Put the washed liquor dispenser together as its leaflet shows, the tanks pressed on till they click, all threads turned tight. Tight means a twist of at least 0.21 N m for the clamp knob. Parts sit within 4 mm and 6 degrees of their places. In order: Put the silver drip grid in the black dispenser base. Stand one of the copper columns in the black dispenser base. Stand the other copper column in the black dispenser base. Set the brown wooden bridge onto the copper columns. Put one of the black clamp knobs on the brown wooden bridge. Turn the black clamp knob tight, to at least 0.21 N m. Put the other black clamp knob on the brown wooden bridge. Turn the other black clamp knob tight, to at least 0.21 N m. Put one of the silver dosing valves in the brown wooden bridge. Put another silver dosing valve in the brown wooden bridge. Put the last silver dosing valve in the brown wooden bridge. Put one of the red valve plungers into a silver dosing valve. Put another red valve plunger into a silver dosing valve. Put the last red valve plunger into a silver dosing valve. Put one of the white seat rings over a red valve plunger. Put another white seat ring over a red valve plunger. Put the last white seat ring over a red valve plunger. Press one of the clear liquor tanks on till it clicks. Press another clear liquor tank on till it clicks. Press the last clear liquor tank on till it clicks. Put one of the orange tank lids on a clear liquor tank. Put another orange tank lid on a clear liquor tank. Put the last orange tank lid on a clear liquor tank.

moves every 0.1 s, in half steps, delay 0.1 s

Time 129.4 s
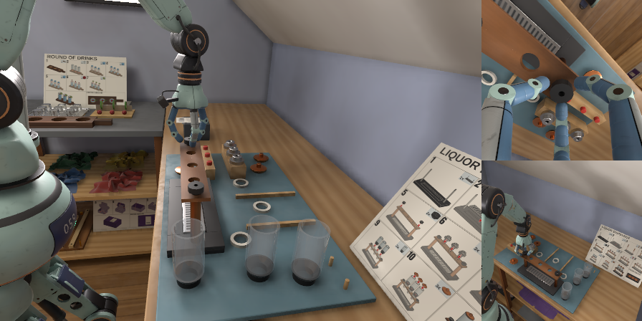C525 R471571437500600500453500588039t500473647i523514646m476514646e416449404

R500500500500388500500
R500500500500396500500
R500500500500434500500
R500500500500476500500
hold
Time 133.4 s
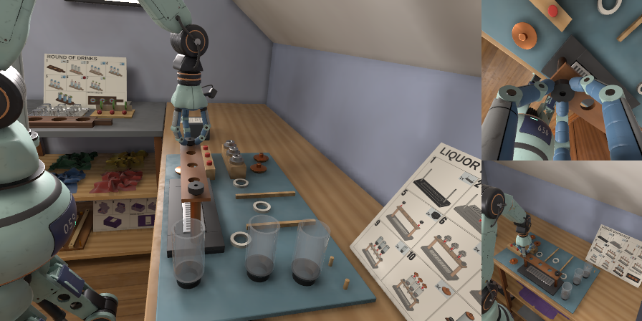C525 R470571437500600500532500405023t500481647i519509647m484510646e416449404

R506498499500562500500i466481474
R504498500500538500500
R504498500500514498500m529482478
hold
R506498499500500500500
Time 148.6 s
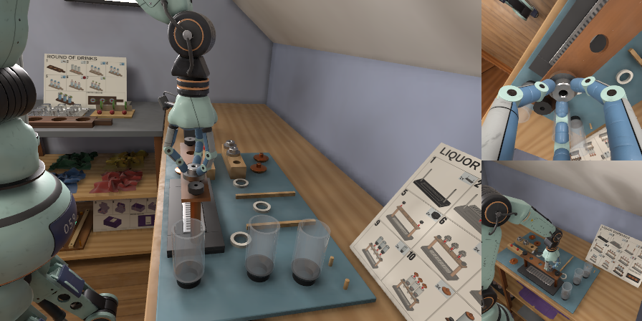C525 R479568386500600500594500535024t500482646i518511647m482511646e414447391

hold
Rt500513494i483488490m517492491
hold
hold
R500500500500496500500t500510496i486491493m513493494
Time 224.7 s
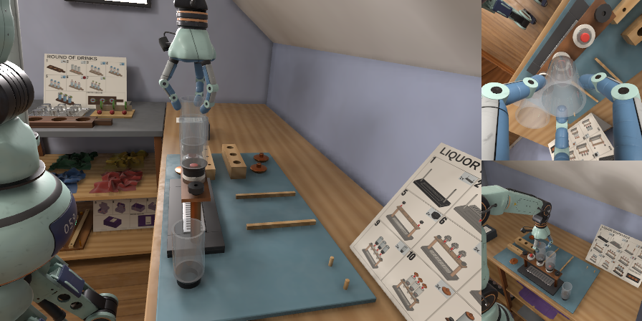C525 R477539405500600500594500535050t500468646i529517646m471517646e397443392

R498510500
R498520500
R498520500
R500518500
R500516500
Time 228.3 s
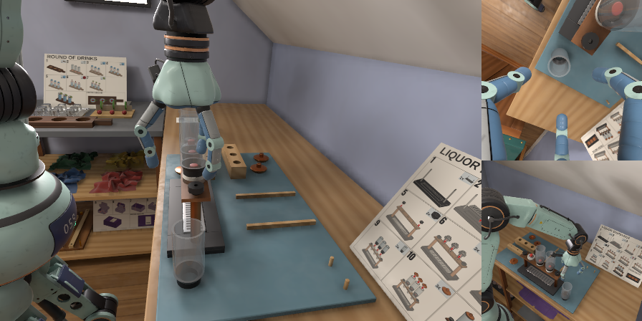C525 R482552353500600501598500521088t500448647i545526646m455526646e412447384

R500594496498504498500
R500566500
R500542500
R500520500
hold
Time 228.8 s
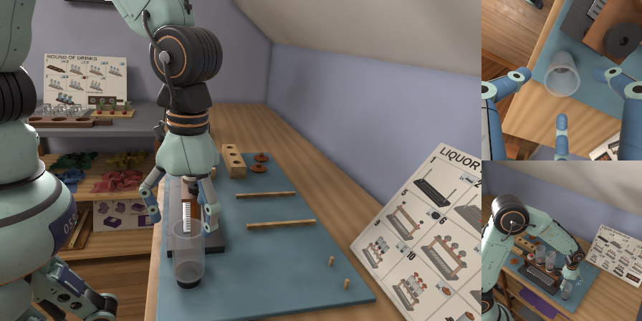C525 R482573351500600500598500518088t500448647i545526646m455526646e424452379

hold
hold
R498522500t500512500i490494500m510494500
R498542500
R502542500t500512500i489494500m510494500
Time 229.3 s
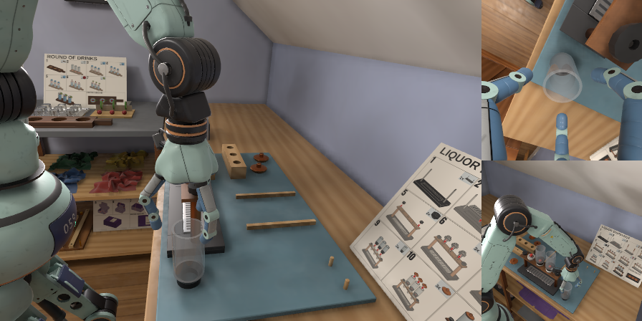C525 R481578351500600500598500518079t500453647i541524646m459524646e425453378

R502532500t500512500i490494500m510494500
R500516502t500512500i490494500m510494500
Rt500512500i490494500m510494500
R500500500t500501499i499499500m504498500
Rt500513495i485491494m515491494
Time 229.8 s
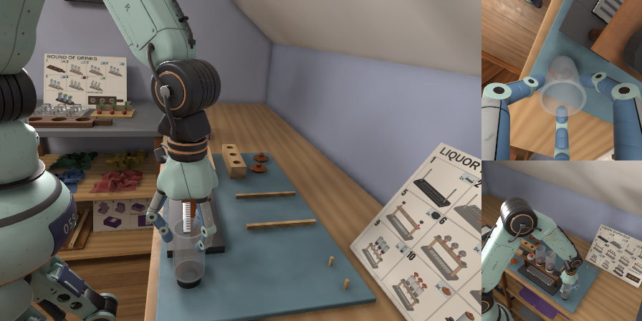C525 R482583351500600500598500518053t500467648i530518647m470518647e429455377

R500498500t500525489i470483484m529483485
R500482500t500534484i461477475m538478476
R500460500
R500430500500498500500t500532485i463477477
R500402502
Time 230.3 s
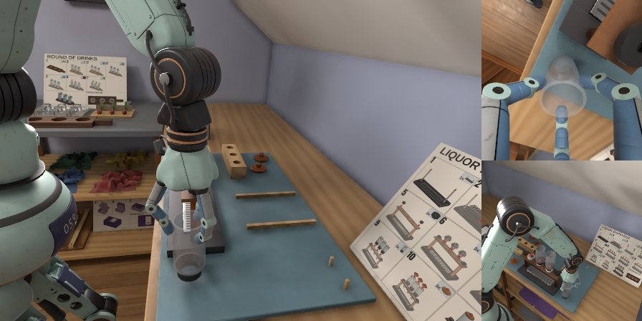C525 R482577351500600500598500518050t500468646i529517646m471517646e427454378

R498388504500498500500t500531485
R499384506500496500500
R499382512500496502500
R500380518500494502500
R497384526500494500500
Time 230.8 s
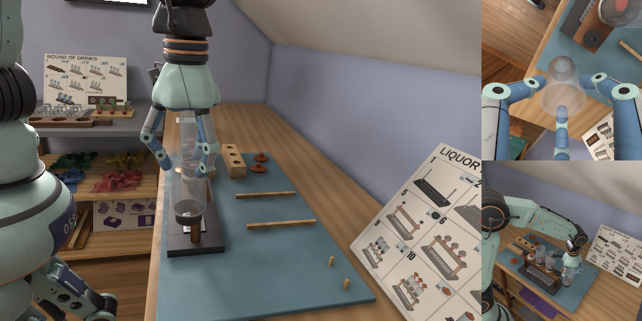C525 R481546353500600500598500521050t500469646i529517646m471517646e411446384

R496386535500494500500
R495392547500494502500
R494398557500492502500
R494408571500492500500
R491420583502494500500
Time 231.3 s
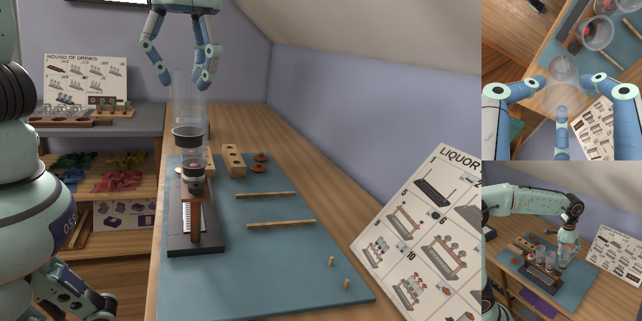C525 R480517365501600499596500528050t500469646i529517646m471517646e398443390

R489434598502494502500
R488452608500494502500
R487472616500494500500
R487488620502494500500
R487506620
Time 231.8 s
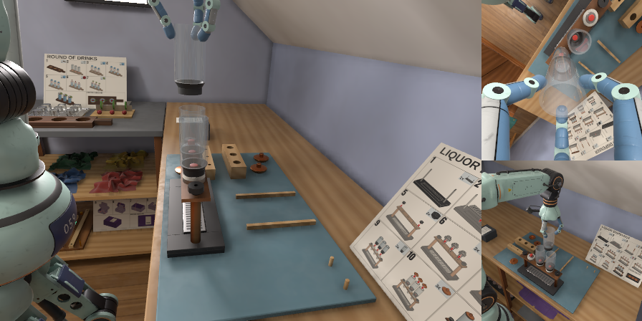C525 R477503394501600498594500533050t500469646i529517646m471517646e390442391

R488526614504498502500
R489554602502498502500
R491580585502498500500
R495600561
R496610537
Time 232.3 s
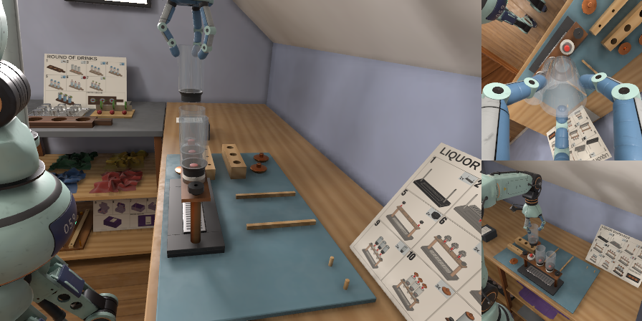C525 R474516420500600499594500535050t500469646i529517646m471517646e392442391

R498600518
R499582508
R498558502
R500536500
R500518500
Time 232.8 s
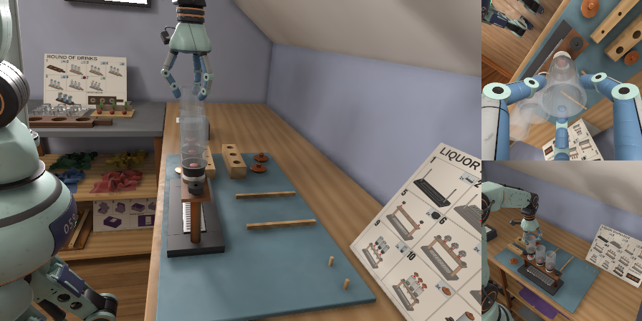C525 R473537424500600499594500535050t500469646i529517646m471517646e398443393

Ri464476477m538479476
hold
hold
R500512498
R498522498
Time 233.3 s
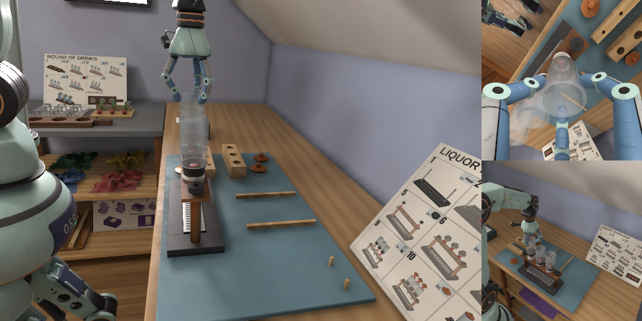C525 R473539424501600500594500535050t500469646i529517646m472517646e398443394

R498522500
R500516500
R500514500
R500516500
R500522500
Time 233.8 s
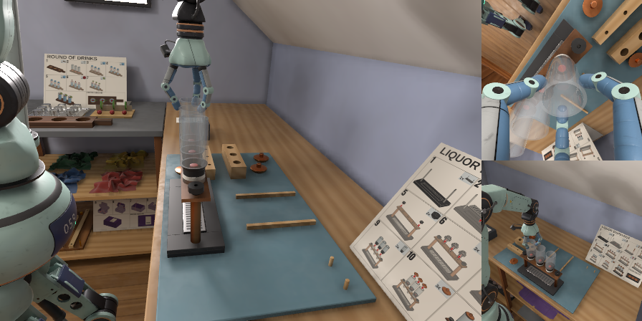C525 R473544424500600500594500535050t500469646i529517646m472517646e400443394

R500528500
R500518500i462478477m536478478
R500506500
R500498500
R500492500
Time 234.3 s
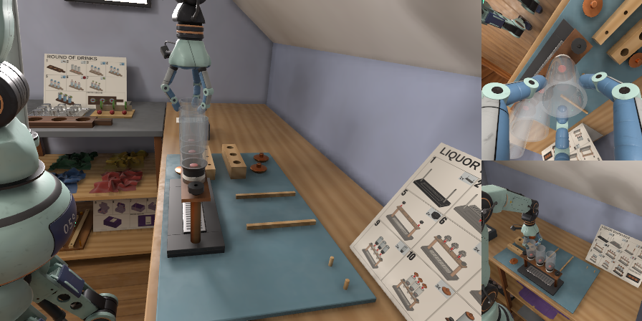C525 R473545424500600500594500535050t500469646i529517646m472517645e400444394

R500492500
hold
hold
R500502500500498500500t500524490i471482485m530483485
R500504500500494500500t500508498i489493497m511494497
Rt500499500i501500500m499500500
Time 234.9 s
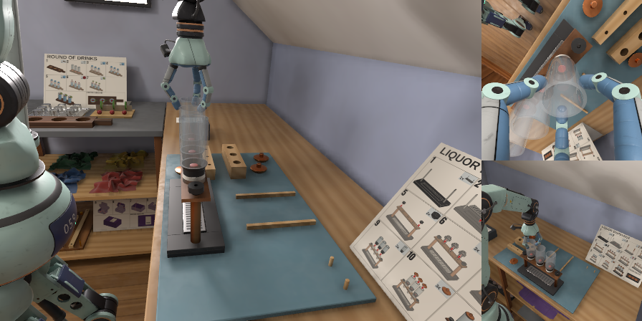C525 R473544424500600500593500536050t500469646i529517646m471517646e400443394

R500496500t500497500i502501500m498501500
R500478500500502500500t500496500i504502500m496502500
R500456500500506500500t500493500i506503500m495503500
R507438507t500492500
R520434520t500495500i503501500
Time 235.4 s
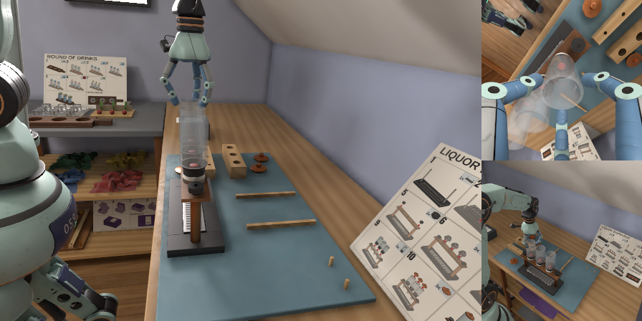C525 R473540424501600500593500536060t500463646i533520646m467519646e398443393

R545454541500502500500
R567484563500504500500
R579518574500504502500
R579546578500506500500
R574566572500508500500
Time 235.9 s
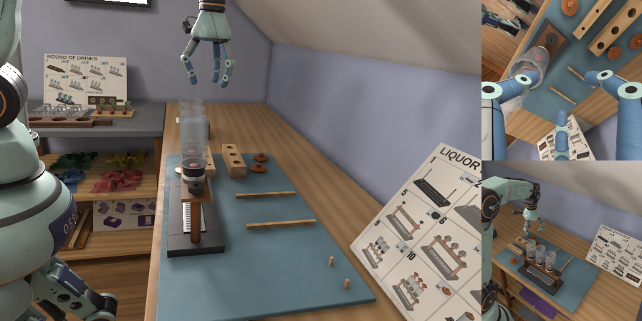C525 R487531436500600500594500533067t500458646i536521646m464521646e411447400

R570576569502508498500
R569582565502508498500
R567586563502508498500
R565588563502508498500
R563590561502506498500
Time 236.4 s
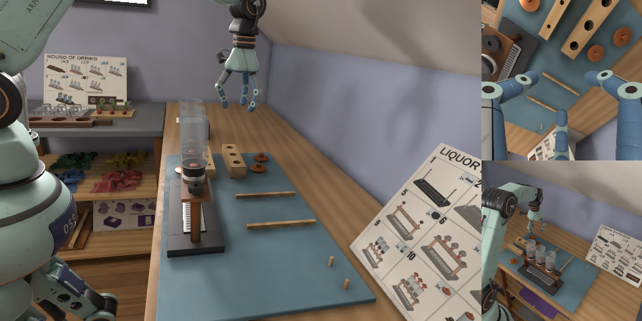C525 R506551455499600499597501526067t500458646i536521646m464521646e434462415

R558596556502506498500
R554602550502506498500
R545606543502506498500
R536610536
R525602523500502498500
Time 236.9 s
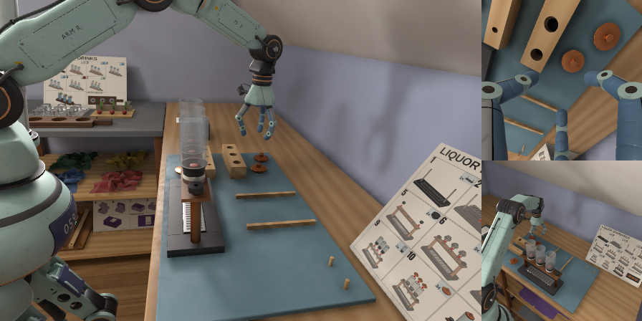C525 R521577469499600500598501520067t500458646i536521646m464521646e451484427

R513584513500502498500
R506562503
R502540500
R500520500
R500506500
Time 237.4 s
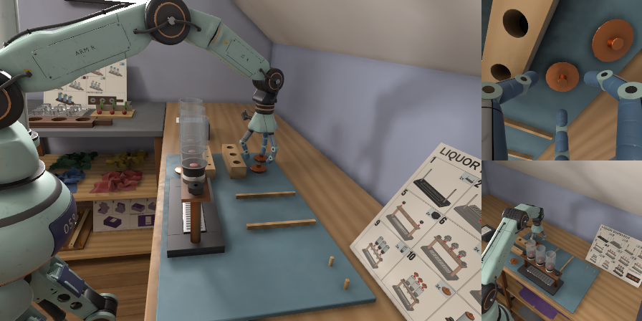C525 R524597472500600499598500518067t500458646i536521646m464521646e457498432

hold
hold
R500510500t500505500i495497500m505497500
R502520500t500511500i490494500m510494500
R502522500t500511500
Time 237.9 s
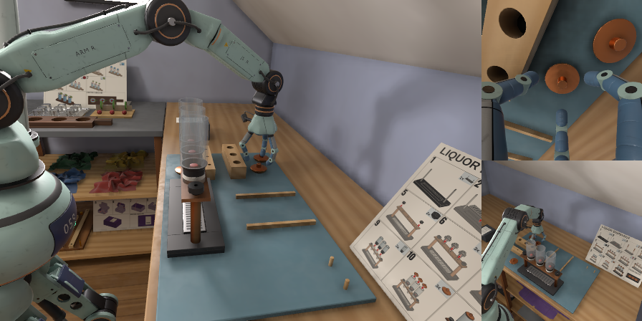C525 R524598472500600500598500519066t500459646i535520646m465520646e457499432

R500520500t500511500i490494500m510494500
R500516500t500511500i490494500m510494500
R500510500t500511500i490494500m510494500
Rt500511500i490494500m510494500
Rt500511500i490494500m510494500
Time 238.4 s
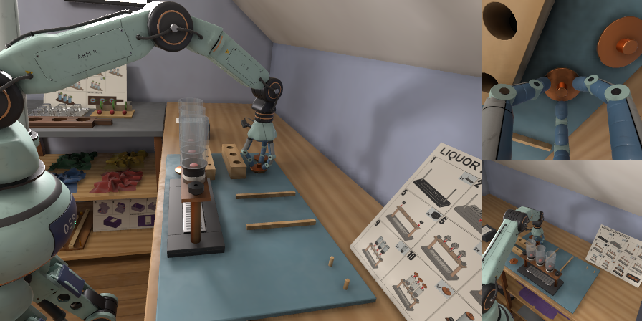C525 R525603472500600500598500519031t500477646i520512646m479512647e458501432

Rt500504500i497498500m503498500
Rt500504498i494497497m506497497
Rt500507497i490495495m510495495
Rt500505498i492496496m507496496
R500496500t500506498i492495496m508496496
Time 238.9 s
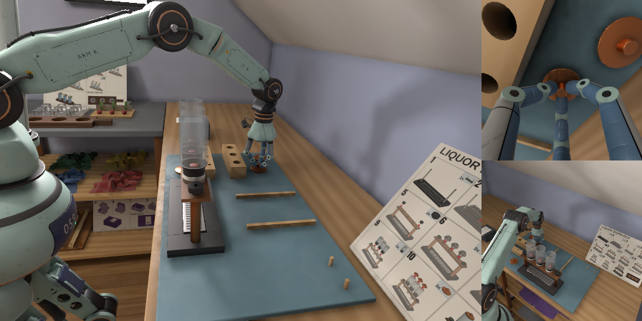C525 R524603472500600500598500519012t500486645i512507646m488507645e458501432

R500482500i492495496
R498460498t500506497m508495496
R495428489
R487404475i491495496m509495496
R479394458t500507497i490494495m509495495
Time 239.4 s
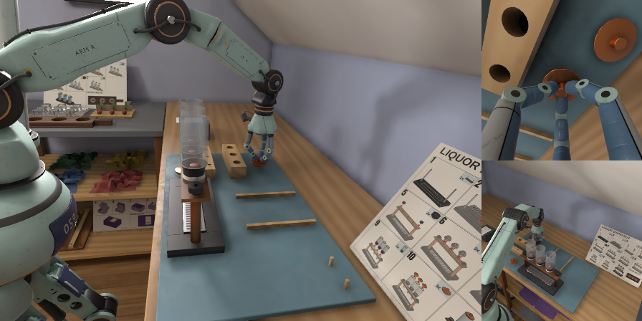C525 R524595471500600500598500519011t500486646i512507646m488506645e456495431

R472396447t500508496i490494494m510494494
R467402435t500509496i488493493m511494493
R462410426
R459416420m511494494
R456418414
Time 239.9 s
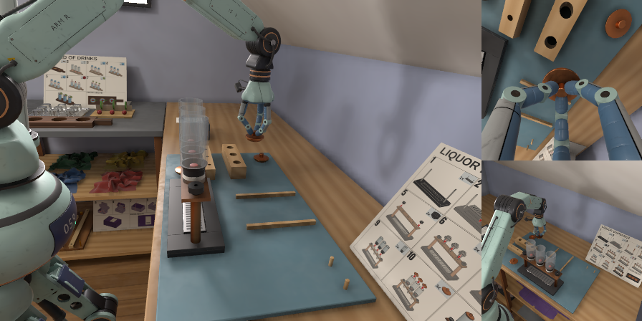C525 R516568456501600500598499519010t500486646i511506646m489506645e444472419

R456420414
R456422414
R456424414
R454424412
R454428410
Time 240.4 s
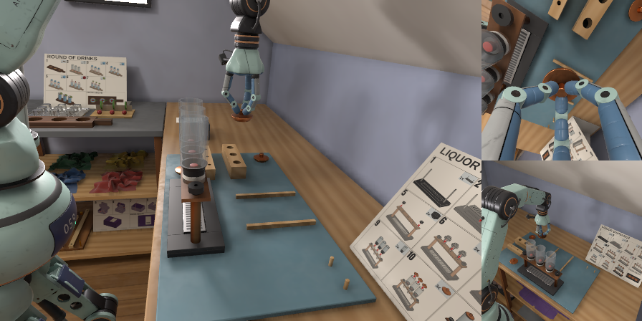C525 R504546433501600500598499519010t500487646i511506646m489506645e427454404

R452432407
R451440403
R449450399
R446470395
R446488395
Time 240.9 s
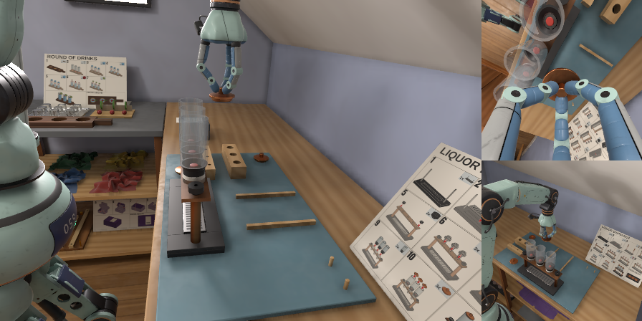C525 R491529408501600500598499519010t500487646i511506646m489506645e407445394

R454506408
R464520429
R480528460
R492528483
R500518496
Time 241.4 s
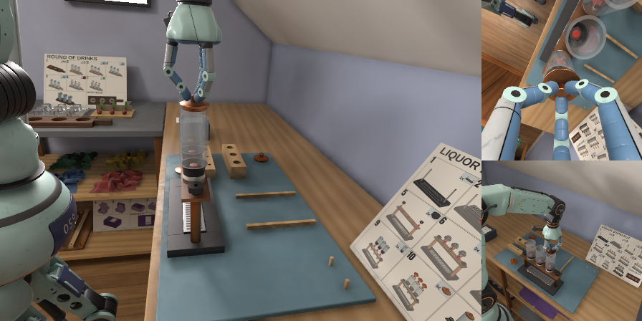C525 R480531387500600500598499518010t500487646i511506646m489506645e396443391

hold
hold
hold
R502502500
R502504500
R500508500
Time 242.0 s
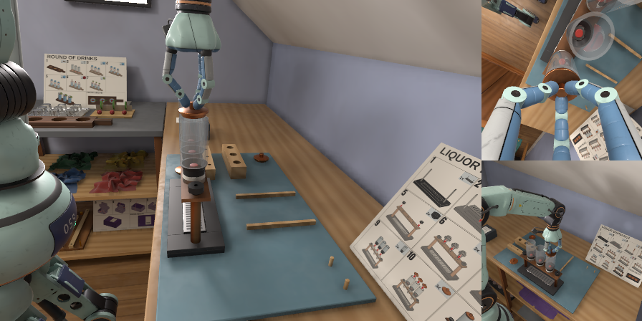C525 R480533387500600500598500518010t500487646i511506646m489506645e397443391

R500510500
R500512500
R500512500
hold
hold
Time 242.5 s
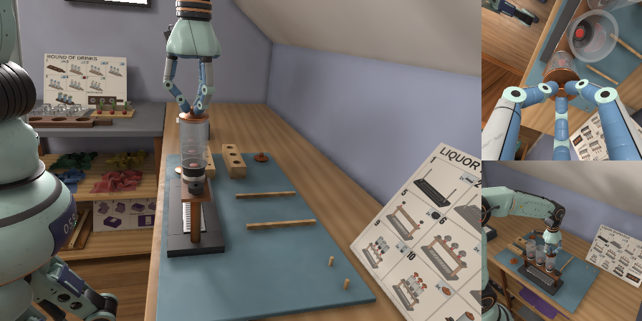C525 R480536387500600500598500518010t500487646i511506646m489506645e398443391

hold
R500502500500498500500t500505498i494496497m505497497
R500502500500496500500t500499500i499500500m501500500
R500500500t500498500i502501500m498501500
R500496500t500496500i504502500m497502500
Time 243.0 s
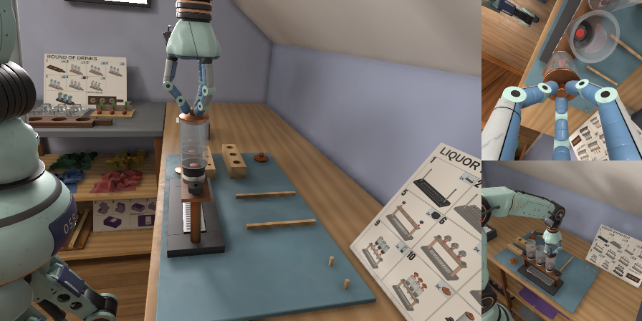C525 R480536387500600500598500520012t500486646i512507646m488507646e398443391

R500480500500502500500t500489500i510505500m491506500
R499464508500504500500t500484500i514508500m486508500
R492462535t500488501m488507501
R483468566
R476480595i503502501
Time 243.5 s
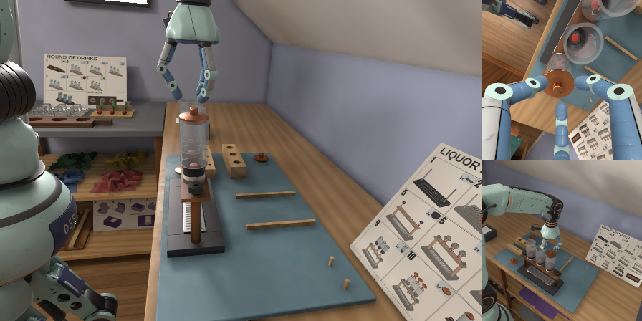C525 R479529392500600499598500518042t500470646i525514646m475514646e396443391

R472490612t500499500
R471498620
R471506622
R473514620
R473522620
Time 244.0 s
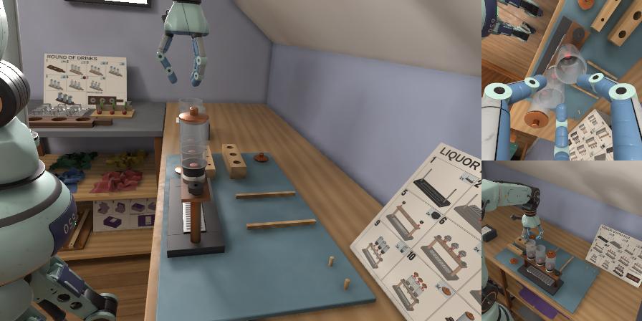C525 R471528423500600499598500518046t500469647i527516647m473515647e393442391

R474536615
R474552610
R476572597
R481588583
R485602564
